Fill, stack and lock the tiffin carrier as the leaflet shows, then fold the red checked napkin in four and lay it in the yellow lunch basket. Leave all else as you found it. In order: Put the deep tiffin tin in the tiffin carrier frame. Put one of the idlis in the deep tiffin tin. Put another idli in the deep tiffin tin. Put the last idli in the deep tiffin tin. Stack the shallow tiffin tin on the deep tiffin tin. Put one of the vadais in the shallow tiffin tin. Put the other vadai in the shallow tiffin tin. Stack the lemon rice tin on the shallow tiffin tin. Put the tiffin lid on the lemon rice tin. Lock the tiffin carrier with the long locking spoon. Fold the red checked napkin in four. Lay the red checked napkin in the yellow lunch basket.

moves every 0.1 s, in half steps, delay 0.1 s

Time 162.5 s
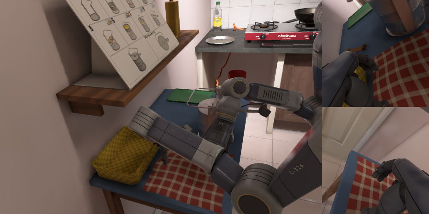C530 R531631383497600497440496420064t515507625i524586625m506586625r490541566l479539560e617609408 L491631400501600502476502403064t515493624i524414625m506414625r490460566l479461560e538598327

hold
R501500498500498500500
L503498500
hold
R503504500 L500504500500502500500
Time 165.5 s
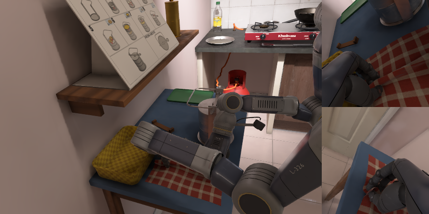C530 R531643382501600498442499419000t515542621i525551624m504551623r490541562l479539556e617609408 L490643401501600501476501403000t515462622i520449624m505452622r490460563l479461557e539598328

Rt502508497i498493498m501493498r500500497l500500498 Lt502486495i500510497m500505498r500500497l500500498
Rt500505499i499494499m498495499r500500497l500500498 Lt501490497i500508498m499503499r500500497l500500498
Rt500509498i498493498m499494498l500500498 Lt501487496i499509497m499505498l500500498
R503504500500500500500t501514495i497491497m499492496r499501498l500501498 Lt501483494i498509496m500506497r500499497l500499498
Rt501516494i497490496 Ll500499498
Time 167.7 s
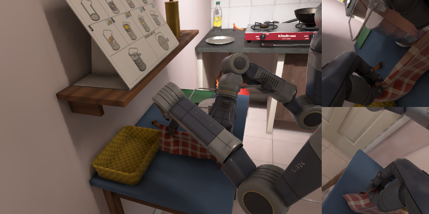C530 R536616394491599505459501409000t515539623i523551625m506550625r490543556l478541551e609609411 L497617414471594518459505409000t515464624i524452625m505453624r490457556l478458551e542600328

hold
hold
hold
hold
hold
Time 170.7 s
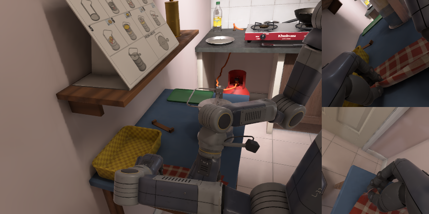C530 R520641360515597521446526420000t515539623i523551625m506550625r490543556l478541551e589605409 L481640380501594533476533409000t515464624i524452625m505453624r490457556l478458551e543602318

R498510490499502502500 L496510489
hold
hold
hold
Lr499500500
Rt501506497i500500499m500501498r500499502l500499501 Lt501491497i499500500m501497500r499501502l500501501
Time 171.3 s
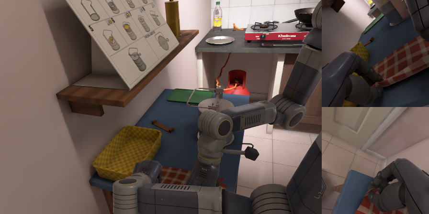C530 R520643358515597520444525421000t515539623i523551625m506550625r490543556l478541551e589605408 L480642378501594535478534409000t515463624i524452625m505453624r490457556l478458551e543602317

Rt500488501i502517501m501518501r500498507l501498505 Lt500509500i501482502m502479502r500501503l501502505
Rt500474502i502530502m501530501r500498506 Lt500523501i502471501m501472502r500502508
Rt500473502i501524501l500499503 Lt500526501i500473500r500501505l501501506
Ri501524499m500519500r500500502l500500502 Lt500527501i499482499m500483500l500501504
Ri499523498m500513500r500500502 Lt500524500i499493499r500500502
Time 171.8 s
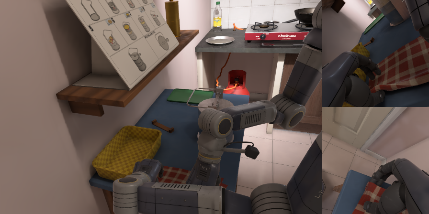C530 R520642358514597520444524421042t515516625i524569625m506575625r490540562l478539556e589605408 L480641379500594535477534409036t515475624i525423627m506426626r490459563l479461557e543602317

Ri499521498m500512500r500500502l500500502 Lt501523500r500500502l500500502
Ri499517499m500510501r500500502 Lt501523499r500500502
Ri500513500m500508501r500500502l500500502 Lt501522500r500500502
Ri501495502m500508502 Lt500521500
Ri501489502m500509503 Lt500518500
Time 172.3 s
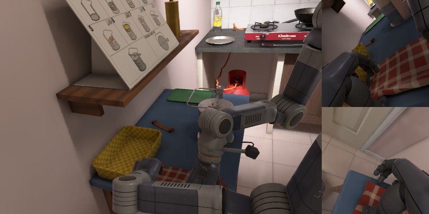C530 R520642358514597519444524421060t515512624i523593623m506581623r490540565l478539559e589605408 L480640379500594535477534409052t515486623i524419626m507418626r490459566l478461560e543602317

R500506500 Lt500519500
R498500496 L501508493
R497496492i500497500m500509503 L499504489
R495490488m500509503 L497498485t500517499
R496484486i500499500m501506502 L497492485501500498500
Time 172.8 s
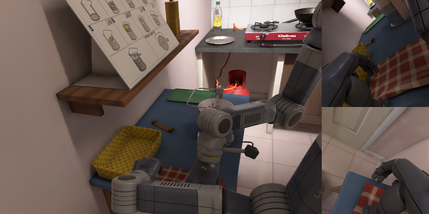C530 R519641357514597519444524421057t515512624i524581625m506586626r490540566l478539559e588604408 L479640378500594534477533408059t515492624i524419626m507418626r490459566l478461560e542602317

R499470489m500496499 L499480489t500509499
R503460497500502500500m500492498 L500464497t500490501
R503456508497508500500 L506456502500496497500t500485501
R500458518496514502500 L510456504498490496500t500486501
R495474527492522503500 L517472499497482492500
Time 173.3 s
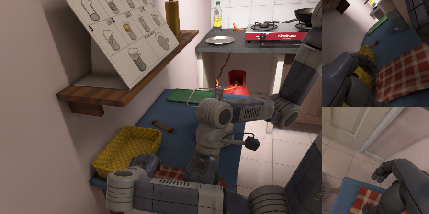C530 R518632357515597518441523423055t515512624i524581625m506582625r490540566l478539559e585603407 L479632376501594534480534408059t515493624i524419626m507418625r490459566l478461560e542602316

R489492531489530504500 L522488496495474488500t500497500
R488500532488534505500 L524496494495470488500
R488500532488534505500 L523498491496470486500
R491500532488532505500 L522500490495468485500
R489498531489532504500 L521498491493468486500
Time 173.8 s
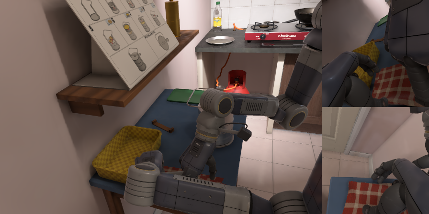C530 R515630364514599503420513441055t515512624i524581625m506582625r490540566l478539559e591606409 L484630374504595531508531405054t515488625i524419626m507418625r490459566l478461560e552606315

R489498531489534504500 L521498491493470486500
R489498531488534505500 L521500491496470486500
R491500532489534506500 L523500491496470486500
R489498531488534505500 L523498491493470486500
R491498529489532504500 L521498491493468486500
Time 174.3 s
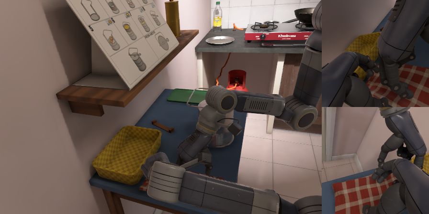C530 R512630372508599488405504468055t515512624i524581625m506582625r490540566l478539559e599608409 L490630371509596528539522411054t515488625i524419626m507418625r490459566l478461560e563608313

R492500530489532504500 L521500491493468486500
R489500531489534506500 L521500491495470485500
R489498531488534505500 L523498491495470485500
R491498529489532504500 L523498491495470488500
R492500528490532505500 L521498491495472488500
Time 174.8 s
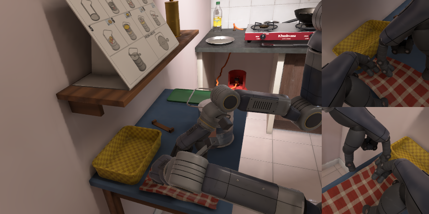C530 R508629380499597475400499499055t515512624i524581625m506582625r490540566l478539559e606609409 L496629369514596526566510426054t515488625i524419626m507418625r490459566l478461560e572609311

R494500522492526503500 L515500492496478489500
R497498513495516503500 L510500495498484493500
R498498506497508503500
R502500501 L503498500498498499500
hold
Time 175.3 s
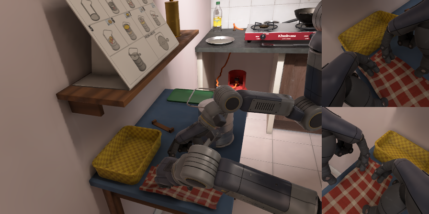C530 R506629384491595471401496517055t515512624i524581625m506582625r490540566l478539559e609609409 L498629367516595526577504437054t515488625i524419626m507418625r490459566l478461560e576609310

hold
L503500500
hold
hold
R503500497 L503500500
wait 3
R502510504500498500500 L502510501
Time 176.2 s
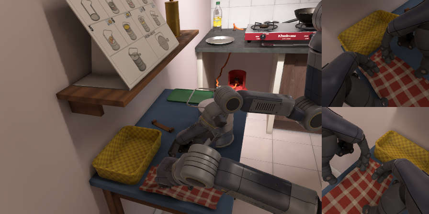C530 R506629384491595471401496516055t515512624i524581625m506582625r490540566l478539559e609609409 L499630367517595525577503437054t515488625i524419626m507418625r490459566l478461560e576609310

R502522510 L502524501500498500500
R501534514498496499500 L502536504500496500500
R500540516501494498500 L502542504499494502500
R499538510 L500538503
R502532504 L500530500
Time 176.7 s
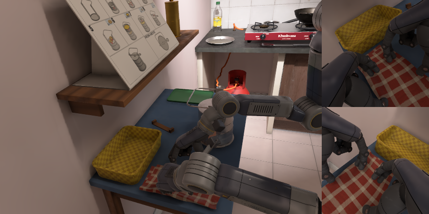C530 R506637386493595471401497513055t515512624i524581625m506582625r490540566l478539559e611609409 L499637368516595526579503439054t515488625i524419626m507418625r490459566l478461560e579609309

R502526501 L500524500
R502520501 L501520498
R503510500 L503512500
hold
Rt499501500
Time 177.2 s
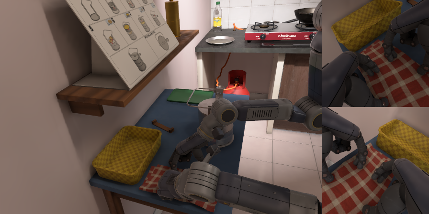C530 R506643387493595471401497513055t516512624i524581625m506582625r490540566l478539559e612609409 L498643368515595526579504439054t516488624i524419626m507419625r490459566l478461560e580609308

Lt499500500
R501502498t499504500i500496500m500496500 Lt499496500i500504500m499504500
Rt500512500i500488500m500488500 Lt499488500i500512500m500512500
Ri500488500 Li500513500
Rt500511500i500488500m500488500 Lt499489500i500514500m500512500
Rt500510500i500488500m500489500 Lt500490500i500513500m499512500
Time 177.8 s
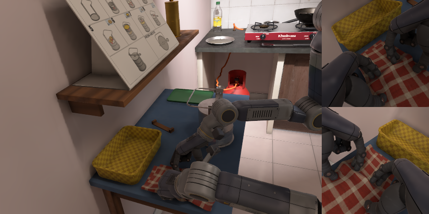C530 R506643387493595471401496513034t515523624i524570625m507572625r490540566l478539559e612609409 L498643368515595526579504439034t515478625i524431626m507428625r490459566l478461560e580609308

Rt500510500i500489500m499489500 Lt500489500i500507500m499512500
Rt500510500i500495500m499489500 Li499504499m499509500
Rt500503500i500497500m499495500 Lt501484495i498511497m499508497r500500499l501500498
Rt500502500 Lt503470486i496520492m499516492r500500497l501500497
Rt501514495i498491497m499492497r500500499l501500499 Lt505464479i496523490m499520490
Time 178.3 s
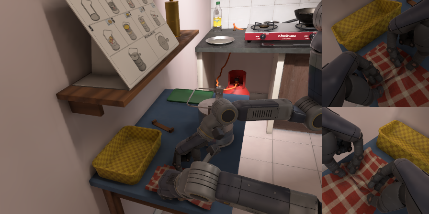C530 R506642387492595471401496513011t515534625i524558626m506561625r490540566l478539559e612609409 L498643369515595526579504439003t516461622i523446624m506440624r490459566l479461559e580609308

Rt503528488i497484494m499486494r500500497l501500497 Lt504471483m499515493r500500497l501500497
Rt503529485i497484493m499485492 Lt504473485i497520491m498511495r500500497
Rt502523489i497487495m499489495r500500497l501500497 Lt503476487i497519492m497510495l500500498
Rt501519492i497490496m500492496r500500497 Lt502481491i498517494m498508497r500500497l500500498
Rt501514494i498491497m500495498l500501498 Lt500486495i497514496m499504499l500500498
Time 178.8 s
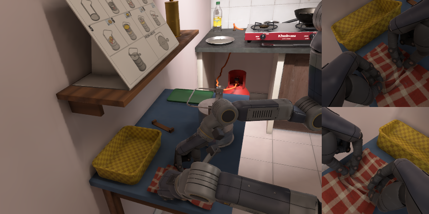C530 R506643387493595471401496513000t516541622i523554625m505554623r490540562l479539556e612609409 L498643369515595526579504439000t517457621i524447625m507447622r490460561l479461555e580609308

Rt500510497i499493498m500497500r500500497l500500498 Lt499491498i496510497m500501501r500499497l500499498
Rt500506498i499495498m500499500l500500498 Lt498494499i495507498m500500501r500499497l500499498
Rt499505499i499496499m500499500r500501497l500501498 Lt499495499m500500501l500499498
R502504501t500512496i498493498m500496499 Lt500489496i496511496m500503499r500499499l500499499
Rt501516494i498491497m500494498l500501499 Lt500485494i496513495m500505498l500499499
Ri498490496m500494497r499501499l500501499 Lr499499499
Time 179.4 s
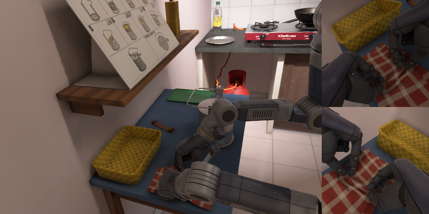C530 R506643387493595471401496513000t516541623i524553625m506554624r490541558l479541552e612609409 L498643369515595526579504439000t517459623i525448626m506448623r490459557l478459552e580609308

Rt501517493m499494497 Lr499499499
Rr500501499 Lt500484494
Rr500501499
L503504497
R503496500 L503496497
R503484500r500501499 L501486498500500500500i495513495m499505498
R503464500499500502500 L501464498502500501500
R503442500499500504500 L503442500503500503500t500488496i495511496m500504499r500499499
